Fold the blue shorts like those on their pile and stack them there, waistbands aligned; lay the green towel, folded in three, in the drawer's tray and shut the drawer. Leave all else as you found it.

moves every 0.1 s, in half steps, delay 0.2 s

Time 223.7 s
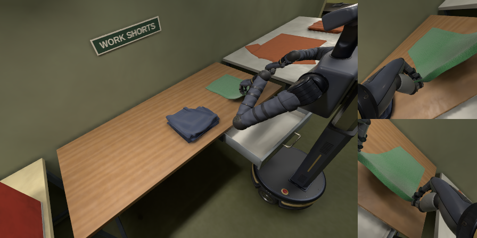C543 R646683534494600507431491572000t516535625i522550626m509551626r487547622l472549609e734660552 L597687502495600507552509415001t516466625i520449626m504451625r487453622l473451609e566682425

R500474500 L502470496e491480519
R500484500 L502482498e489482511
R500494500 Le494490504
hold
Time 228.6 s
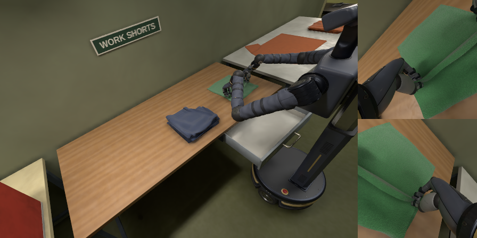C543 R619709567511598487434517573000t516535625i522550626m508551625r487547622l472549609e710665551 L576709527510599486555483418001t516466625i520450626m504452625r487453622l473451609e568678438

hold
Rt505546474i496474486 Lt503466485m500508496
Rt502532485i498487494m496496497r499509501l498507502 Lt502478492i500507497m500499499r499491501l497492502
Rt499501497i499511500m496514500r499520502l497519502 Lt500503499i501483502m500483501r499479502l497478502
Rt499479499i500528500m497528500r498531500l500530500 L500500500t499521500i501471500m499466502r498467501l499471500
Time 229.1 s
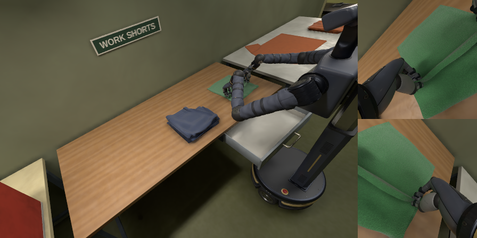C543 R619709567511598487434517573000t516535625i522550626m508551625r487547622l472550609e711665552 L576709528510599486555483418000t516466625i520450626m503452625r487453622l473451609e568678438

Rt499473500i498527500m499524500r500522499 Lt499526500i500473499m501472500r501478499l501478499
Ri498522499m499518499r502510498l502513498 Lt499519500i500483498m501484499r502491498l501488499
Rt500491500i499509499m500507500r502506499l502507499 Lt500507500i500494499r502495499l502493499
Rt500499500i500503500l501504499 Lt500501500
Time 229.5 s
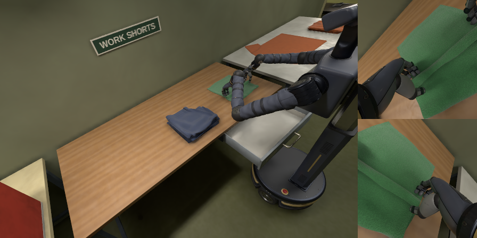C543 R620709568511598487434517573046t515516625i522577626m504577625r486577622l471579610e711665552 L576709528510598486555483418050t515485625i521421626m504420626r486422622l471421610e568678438

Rr500504500
hold
hold
hold
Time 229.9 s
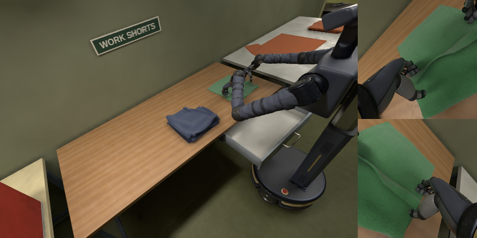C543 R620709568511598487434517573056t515512625i521582626m504582626r487582622l472584609e711665552 L576709528510598486555483418056t515489625i521418625m504418626r488418622l473416609e568678438

hold
R498498500 L500498502
R498496502 L498496502
R498494504 L496494504
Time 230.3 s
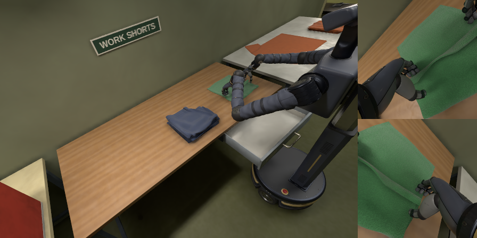C543 R620709567511598487434517573055t515512625i521582626m504582626r487582622l472584609e711665552 L576709528510598486555483418055t515489625i521418625m504418626r488418622l473416609e568678438

R498494504 L496494504
R496494504 L498494504
R496494504 L498494504
R498492504 L496492504
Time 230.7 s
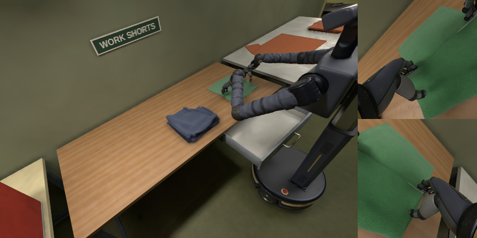C543 R619708568511598487434517573055t515512625i521582626m504582626r487582622l472584609e710664552 L576708528510598486555483418055t515489625i521418625m504418626r488418622l473416609e568678439

R498488504 L496488504
R496486506e494486506 L496486506
R494484506 L496486506
R496486506 L496486506
